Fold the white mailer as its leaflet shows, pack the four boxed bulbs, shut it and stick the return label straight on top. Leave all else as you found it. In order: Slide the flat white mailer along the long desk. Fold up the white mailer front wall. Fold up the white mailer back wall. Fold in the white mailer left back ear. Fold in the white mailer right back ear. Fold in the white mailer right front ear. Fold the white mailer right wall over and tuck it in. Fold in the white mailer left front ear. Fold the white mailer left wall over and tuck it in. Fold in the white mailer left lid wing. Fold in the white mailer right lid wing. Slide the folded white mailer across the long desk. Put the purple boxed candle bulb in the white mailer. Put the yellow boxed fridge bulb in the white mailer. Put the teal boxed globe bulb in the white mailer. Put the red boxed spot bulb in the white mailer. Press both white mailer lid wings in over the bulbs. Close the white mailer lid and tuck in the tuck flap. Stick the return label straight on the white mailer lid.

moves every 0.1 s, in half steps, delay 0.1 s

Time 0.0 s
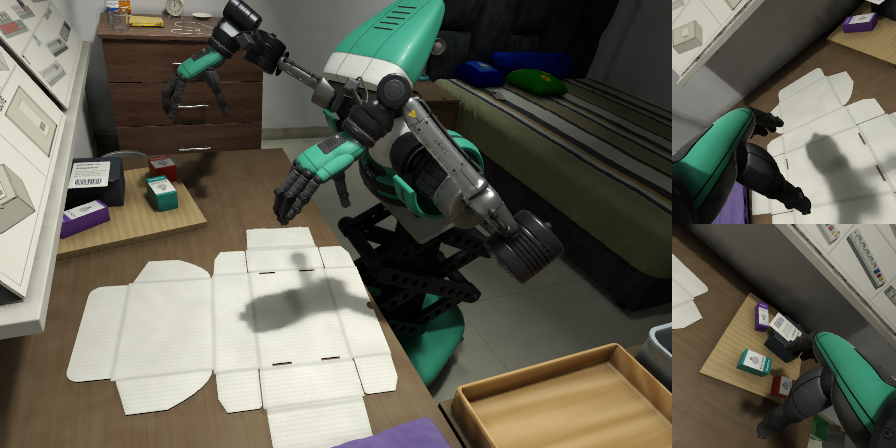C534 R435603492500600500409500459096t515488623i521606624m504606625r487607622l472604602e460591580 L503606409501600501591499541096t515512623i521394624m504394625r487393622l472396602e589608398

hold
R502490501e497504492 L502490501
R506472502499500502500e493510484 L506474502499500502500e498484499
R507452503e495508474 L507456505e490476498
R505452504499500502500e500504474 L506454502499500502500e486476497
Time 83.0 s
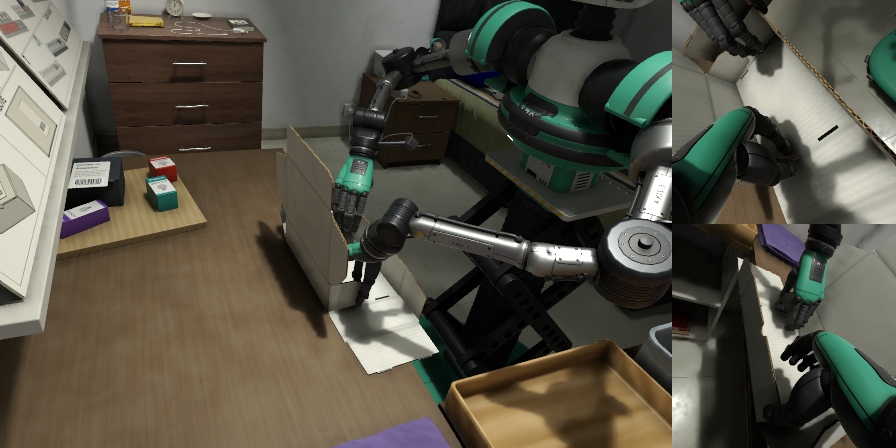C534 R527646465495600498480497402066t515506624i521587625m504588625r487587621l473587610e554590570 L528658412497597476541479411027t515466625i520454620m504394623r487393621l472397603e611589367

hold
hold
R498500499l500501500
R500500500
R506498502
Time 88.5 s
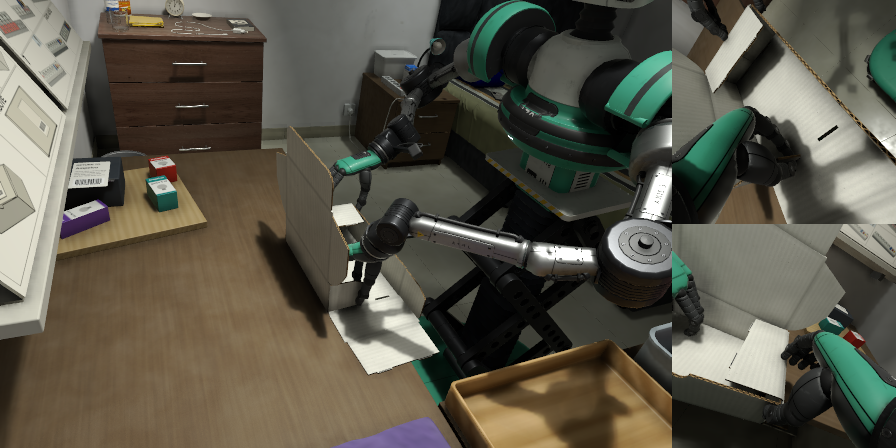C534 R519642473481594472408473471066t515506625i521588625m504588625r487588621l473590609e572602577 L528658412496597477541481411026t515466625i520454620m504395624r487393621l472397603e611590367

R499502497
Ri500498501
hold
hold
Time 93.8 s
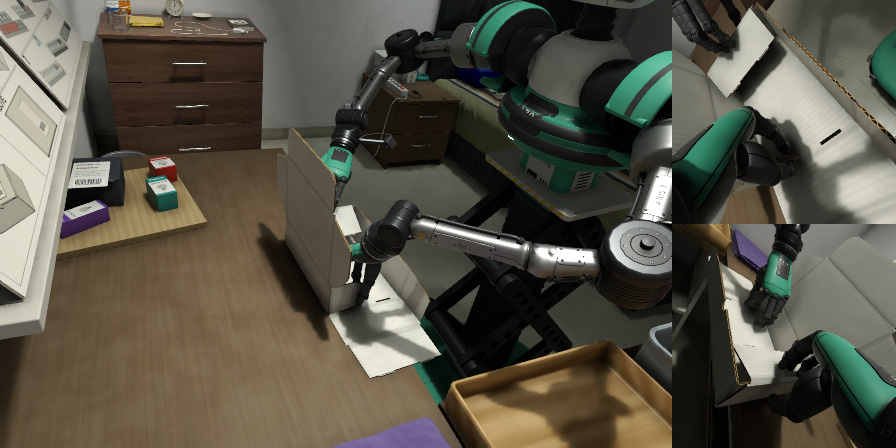C534 R512643469486596475490473404038t515520624i520571625m504576625r487572620l473576609e553579575 L528658412495597477541480411024t515466625i520454620m504399624r487393621l472397603e611590367

R487518488516462491500i501502500r500504502e468512455
R487508488516464493500r500501501e466508450
R487506490516464493500m500498500e468508446
R487508490516464493500r500499500
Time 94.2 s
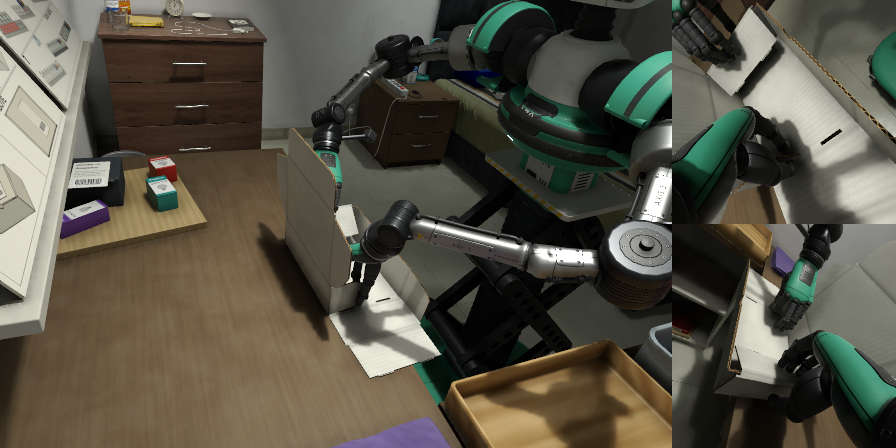C534 R509645466498599485520486403038t515520624i521573625m504574625r487575622l473576609e546582565 L528658412496597477541481411024t516466625i520454620m504400624r487393621l472397603e611590367

R487510490517464496500
R487510490515468500500m499498499
R491506494511480500500
hold
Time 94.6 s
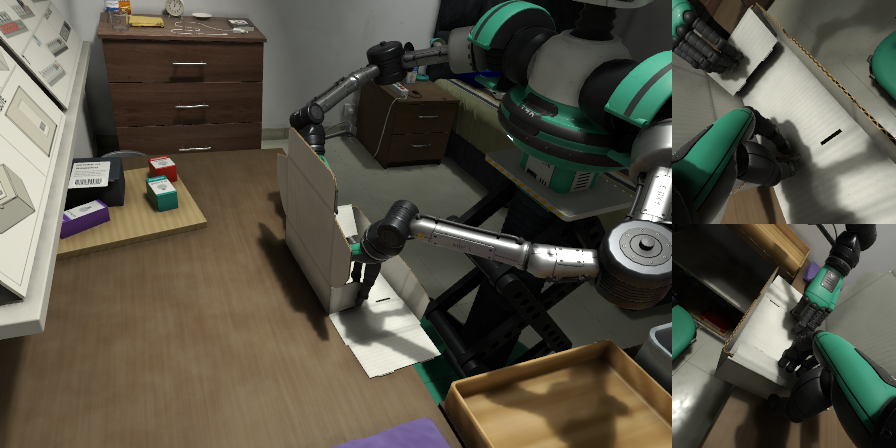C534 R507647465502600495541495409038t515520624i521573625m504573625r487574622l473576609e541583554 L528658412496597477541481411024t516466625i520454620m504400624r487393621l472397603e611590367

R497502501m500499500
hold
R498504499502500501500t500501500i500499500m500500501r500498500l500498500
R499508497504498501500t500507500i500494500r500492500l500492500
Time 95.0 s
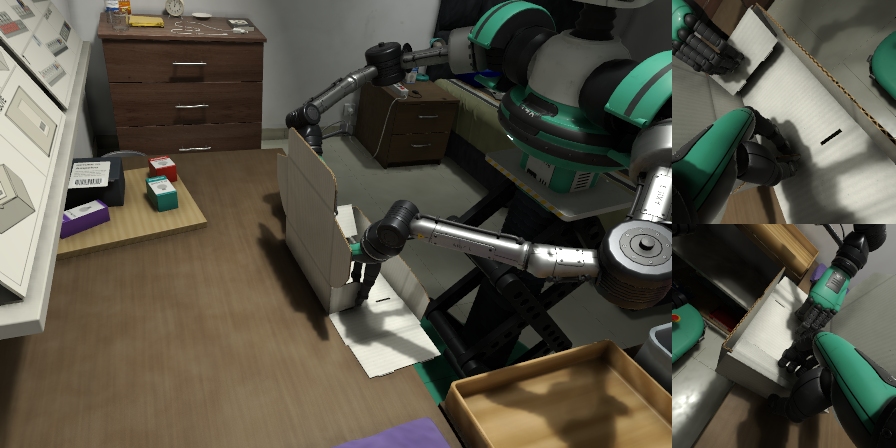C534 R507647465502600496541495409038t515520624i521573625m504574625r488573622l473576609e541583554 L528658412496597477541481411024t516466625i520454620m504400624r487393621l472397603e611590367

R500514496507496503500t500508500i500492500r500495500
R497518497507498503500t501503500i500499500m501499500l500498500
R494522498506500502500t501502499i500501500m501498499
R493526501
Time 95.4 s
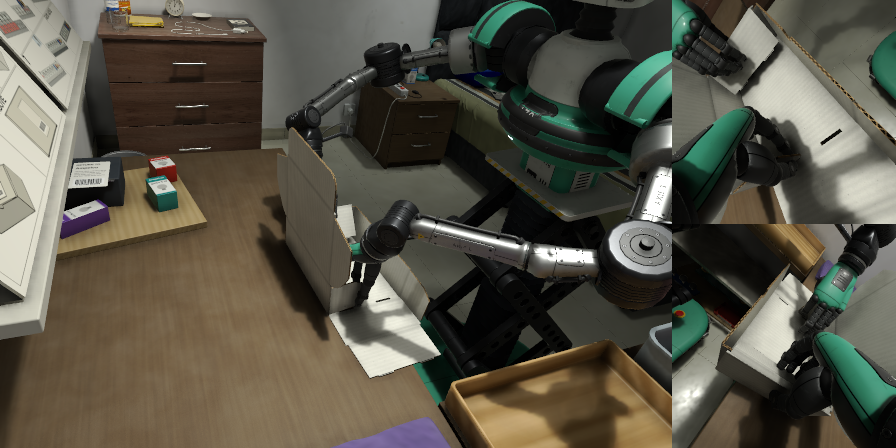C534 R507649464500600500543500410032t515525624i521571625m504573625r487569622l473570609e540583551 L528658412496597477541481411024t516466625i520454620m504400624r487393621l472397603e611590367

R492528503t500505499i500495499m500496499r500498499l500497500
R491528505
R493528508r500498500
R494528509r500499500
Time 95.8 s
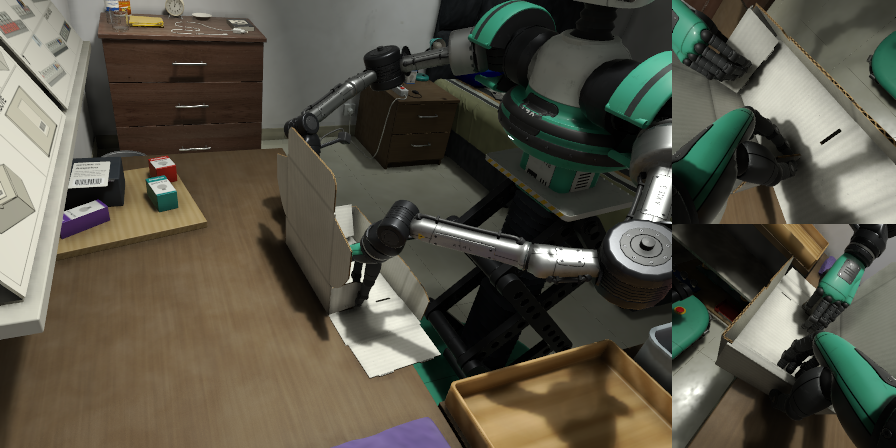C534 R506652464500600499543500410029t516526624i521570625m504571625r487569621l473568609e540585550 L528658412495597477541481411025t516466625i520454620m504399624r487393621l472397603e611590367

R494532509t499503500
R496530509
Ri499496500m500498500r500499500
R496520511t501505499m500497500
